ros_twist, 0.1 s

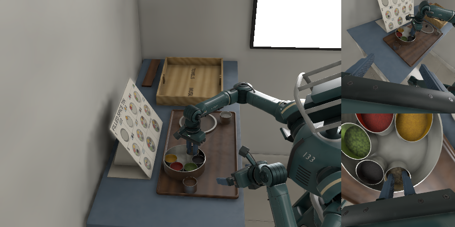R 472 -328 53, 0 0 -100, 71 -70 1, 20. L 388 104 305, 35 -72 -60, -90 -44 0, 110. Base. Camera 661 1112 1257, -6 -82 -57, -100 9 -3

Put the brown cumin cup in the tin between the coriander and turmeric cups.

right_twist: {linear: {x: 0.000, y: 0.000, z: 0.000}, angular: {x: 0.00, y: 0.00, z: 0.00}}
right_gripper: {position: 0.018}
left_twist: {linear: {x: 0.000, y: 0.000, z: 0.000}, angular: {x: 0.00, y: 0.00, z: 0.00}}
left_gripper: {position: 0.110}
cmd_vel: {linear: {x: 0.000, y: 0.000}, angular: {z: 0.00}}
